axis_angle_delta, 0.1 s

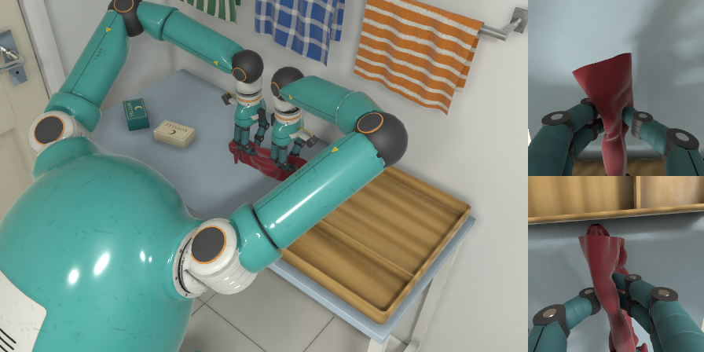R 483 -69 114, 6 1 -100, -100 1 -6, 0, tips 0 -14 145, 12 -1 146, -12 1 146. L 478 39 114, 7 0 -100, 100 0 7, 5, tips 0 14 145, 12 -9 146, -12 -9 146. Base. Camera -286 -647 966, 56 47 -68, 65 -76 1

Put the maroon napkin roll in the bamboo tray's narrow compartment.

right position: 0.0 -0.1 0.0; rotation: 0.94 0.06 -0.35 0.1; thumb: 0.0 0.9 -0.3; index: 0.0 -0.6 -0.4; middle: 0.0 -0.7 -0.3
left position: 0.0 -0.1 0.0; gripper: 0.0; thumb: 0.0 -0.9 -0.3; index: 0.0 0.6 -0.2; middle: 0.0 0.7 -0.3
base: -0.3 -3.0 0.0
